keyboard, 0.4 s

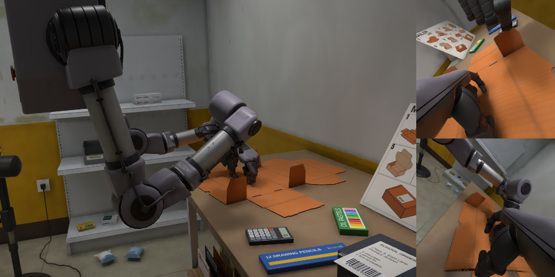R 48 296 965, 16 99 5, -9 -4 99, 22, tips 15 21 108, 23 72 110, 5 44 75, -11 40 66, -27 37 60. L 102 384 1093, 1 100 -1, -69 2 73, 32, tips 15 -14 110, 24 -79 112, 5 -44 75, -11 -40 66, -27 -37 60. Base. Camera 387, -1 21 98, 100 5 0

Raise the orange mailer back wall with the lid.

R> d12 f18 s39 q2 l10 x11 thumb 0 3 0 index -1 -4 0 middle 0 0 -1 L> z5 thumb -1 1 0
